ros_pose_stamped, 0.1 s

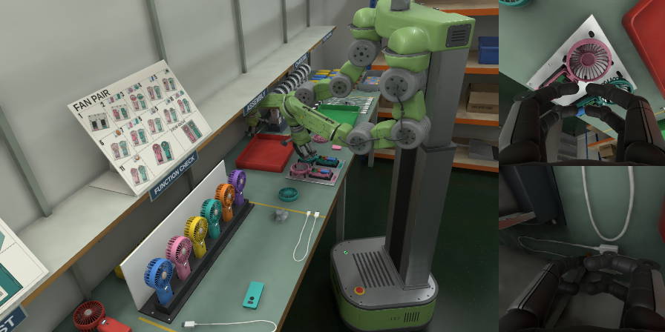R 557 -579 21, -5 -51 -86, 51 73 -46, 0, tips 0 1 146, 18 11 108, -18 11 108, -18 -11 108. L 345 -93 95, -23 -11 -97, 35 -94 2, 8, tips 18 12 130, 18 -12 130, -18 -12 130, -18 12 130. Base. Camera 555 1301 913, 3 -86 -51, -99 3 -10
right_pose: {position: {x: 0.5567, y: -0.5792, z: 0.0208}, orientation: {x: 0.259, y: 0.928, z: -0.263, w: 0.048}}
right_gripper: {position: 0.0000}
right_thumb: {thumb_x: -0.0003, thumb_y: 0.0013, thumb_z: 0.1462}
right_index: {index_x: 0.0184, index_y: 0.0113, index_z: 0.1080}
right_middle: {middle_x: -0.0184, middle_y: 0.0114, middle_z: 0.1084}
right_ring: {ring_x: -0.0184, ring_y: -0.0113, ring_z: 0.1085}
left_pose: {position: {x: 0.3452, y: -0.0931, z: 0.0952}, orientation: {x: 0.976, y: 0.175, z: -0.124, w: 0.034}}
left_gripper: {position: 0.0079}
left_thumb: {thumb_x: 0.0182, thumb_y: 0.0122, thumb_z: 0.1304}
left_index: {index_x: 0.0184, index_y: -0.0117, index_z: 0.1303}
left_middle: {middle_x: -0.0184, middle_y: -0.0124, middle_z: 0.1304}
left_ring: {ring_x: -0.0184, ring_y: 0.0123, ring_z: 0.1303}
base: {forward: 0.0000, left: 0.0000, turn_left: 0.000}

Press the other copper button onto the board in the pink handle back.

right_pose: {position: {x: 0.5564, y: -0.5777, z: 0.0187}, orientation: {x: 0.263, y: 0.926, z: -0.267, w: 0.048}}
right_thumb: {thumb_x: 0.0011, thumb_y: 0.0027, thumb_z: 0.1464}
right_index: {index_x: 0.0184, index_y: 0.0119, index_z: 0.1086}
right_middle: {middle_x: -0.0184, middle_y: 0.0115, middle_z: 0.1083}
right_ring: {ring_x: -0.0184, ring_y: -0.0114, ring_z: 0.1084}
left_pose: {position: {x: 0.3452, y: -0.0933, z: 0.0952}, orientation: {x: 0.976, y: 0.174, z: -0.124, w: 0.034}}
left_gripper: {position: 0.0083}
left_thumb: {thumb_x: 0.0182, thumb_y: 0.0121, thumb_z: 0.1304}
left_index: {index_x: 0.0184, index_y: -0.0116, index_z: 0.1304}
left_middle: {middle_x: -0.0184, middle_y: -0.0132, middle_z: 0.1305}
left_ring: {ring_x: -0.0184, ring_y: 0.0116, ring_z: 0.1303}
base: {forward: 0.0001, left: -0.0001, turn_left: 0.000}
